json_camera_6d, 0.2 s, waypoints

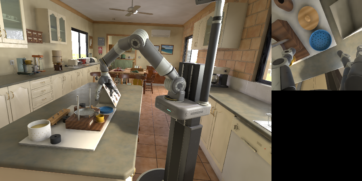R -262 46 1288, -5 97 24, 57 -17 81, 142, tips 0 -84 176, 30 125 157, 0 81 178, -30 125 157. Base. Camera 1426, 5 -97 -24
{"arm": {"position": [-0.262, 0.046, 1.288], "rotation": [-0.822, -0.176, 0.542, 0.568, -0.170, 0.805], "gripper": 0.142, "thumb": [0.000, -0.084, 0.176], "index": [0.030, 0.125, 0.157], "middle": [0.000, 0.081, 0.178], "ring": [-0.030, 0.125, 0.157]}, "base": [0.000, 0.000, 0.000]}

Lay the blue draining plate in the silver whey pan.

{"arm": {"position": [-0.256, 0.087, 1.316], "rotation": [-0.686, -0.216, 0.695, 0.726, -0.132, 0.675], "gripper": 0.142, "thumb": [0.000, -0.084, 0.176], "index": [0.030, 0.124, 0.157], "middle": [0.000, 0.082, 0.178], "ring": [-0.030, 0.125, 0.157]}, "base": [0.000, 0.000, 0.000]}
